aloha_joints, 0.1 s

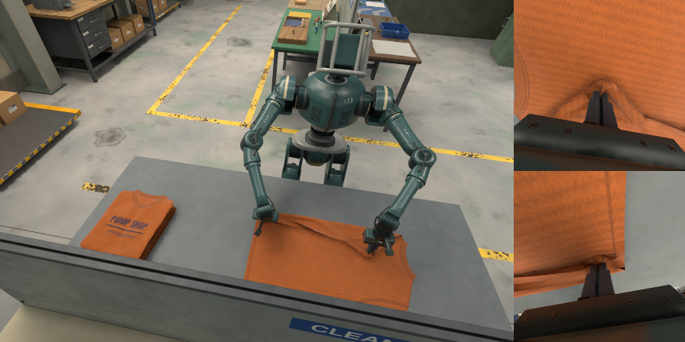R joints 75 22 -111 48 -70 87 -156, 473 -222 826, -49 0 -87, -1 -100 0, 4. L joints 76 31 -103 61 -90 67 -150, 559 245 837, -1 -1 -100, -2 -100 1, 3. Torso joints 462. Base. Camera 1263 -160 1906, -71 -10 -70, -17 98 3
[1.324, 0.543, -1.796, 1.064, -1.578, 1.166, -2.618, 0.03, 1.304, 0.376, -1.940, 0.841, -1.214, 1.523, -2.720, 0.03, 0.462, 0.000, 0.000, 0.000]

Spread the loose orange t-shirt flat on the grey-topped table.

[1.309, 0.498, -1.786, 0.971, -1.565, 1.166, -2.668, 0.00, 1.301, 0.364, -1.937, 0.813, -1.220, 1.515, -2.733, 0.00, 0.461, 0.000, 0.000, 0.000]
